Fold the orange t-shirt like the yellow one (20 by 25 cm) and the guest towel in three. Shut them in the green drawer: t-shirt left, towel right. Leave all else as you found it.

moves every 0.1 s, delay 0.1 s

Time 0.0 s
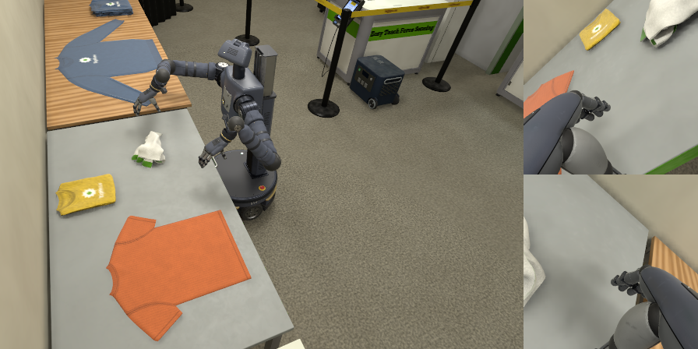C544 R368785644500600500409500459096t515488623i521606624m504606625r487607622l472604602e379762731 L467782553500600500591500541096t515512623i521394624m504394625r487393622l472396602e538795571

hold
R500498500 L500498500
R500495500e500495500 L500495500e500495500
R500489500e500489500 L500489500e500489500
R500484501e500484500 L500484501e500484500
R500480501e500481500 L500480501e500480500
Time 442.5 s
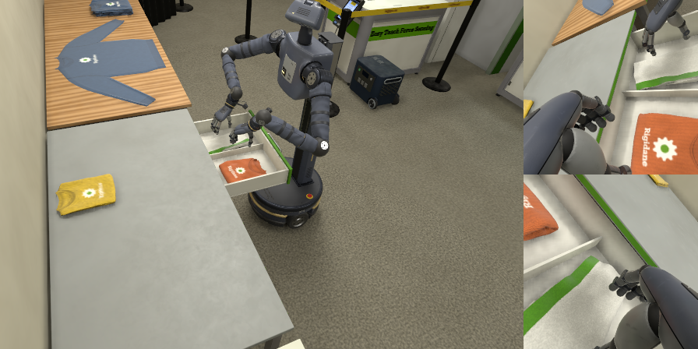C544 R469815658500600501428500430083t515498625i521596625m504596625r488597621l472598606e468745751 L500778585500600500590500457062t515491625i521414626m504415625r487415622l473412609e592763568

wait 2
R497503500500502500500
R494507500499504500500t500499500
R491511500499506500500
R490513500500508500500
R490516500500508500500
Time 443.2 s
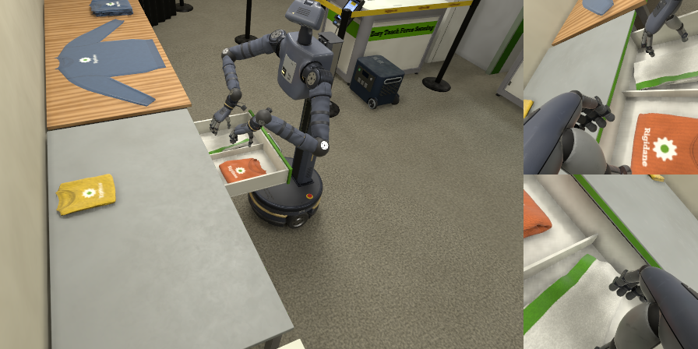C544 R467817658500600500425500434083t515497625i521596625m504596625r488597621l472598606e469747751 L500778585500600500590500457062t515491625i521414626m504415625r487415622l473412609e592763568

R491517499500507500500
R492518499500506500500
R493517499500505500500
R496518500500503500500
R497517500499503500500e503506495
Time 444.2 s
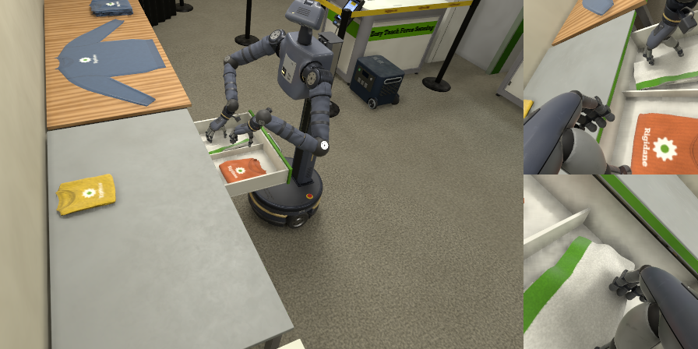C544 R461833657500600499416500446084t515497625i521596626m504596625r488597621l472598606e473755746 L500778585500600500590500457062t515491625i521414626m504415625r487415622l473412609e592762568

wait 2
R500502500
R500503500501501500500
R500503500
R500503501i500501500m500501500
R500504501
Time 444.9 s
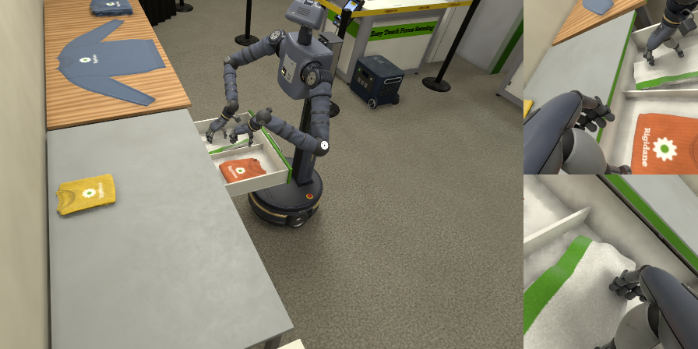C544 R461834657500600500415500447084t515497625i521596626m504596625r488597621l472598606e473755745 L500778585500600500590500457062t515491625i521414626m504415625r487415622l473412609e592762568

R500505501
R500505501
R500505501i501500500
R500500500500500500500
hold
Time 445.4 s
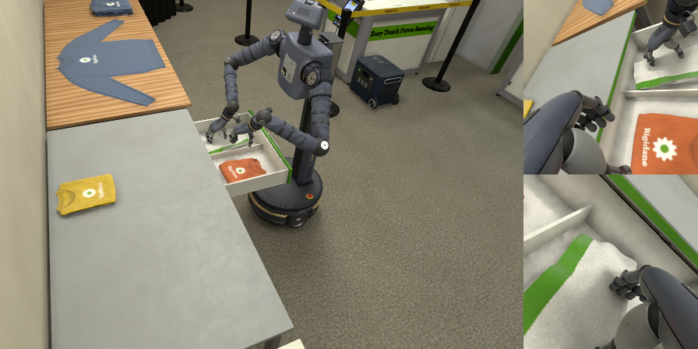C544 R461835657500600500415500447084t515497625i521596626m504596625r488597621l472598606e473756745 L500778585500600500590500457062t515491625i521414626m504415625r487415622l473412609e592762568

hold
hold
hold
Rt501501499i500501499m499501500
R500502501
R500502502501501500500
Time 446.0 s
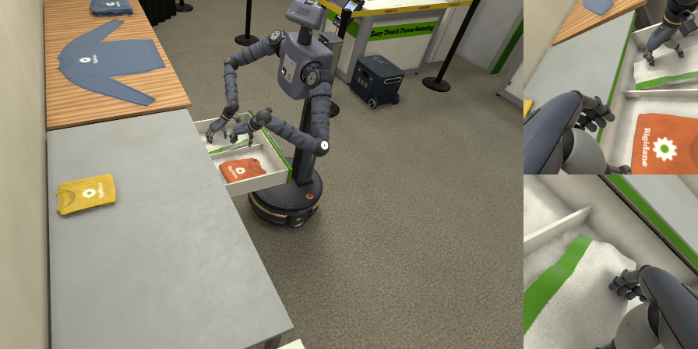C544 R461834657500600500415500447084t515497624i521596625m504596625r488597621l472598606e473756746 L500778585500600500590500457062t515491625i521414626m504415625r487415622l473412609e592763568

R499501504501502500500t501501500
R499501505500503500500i500500501
R499501507500504499500t500500501m500500501
R499501508500505499500i500499501
R498502508500505500500
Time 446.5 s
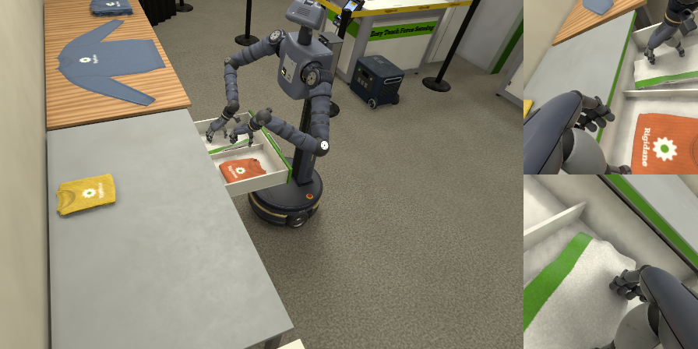C544 R461834659500600500413500451085t516498624i521598625m504598625r488597621l472598606e474756747 L500778585500600500590500457062t515491625i521414626m504415625r487415622l473412609e592762568

R498502508500505500500t499500500m500499500
R499502508501505499500i500499500
R499502509501504499500
R499502509501504500500i499499500m499499500
R499502507500504500500t498499500
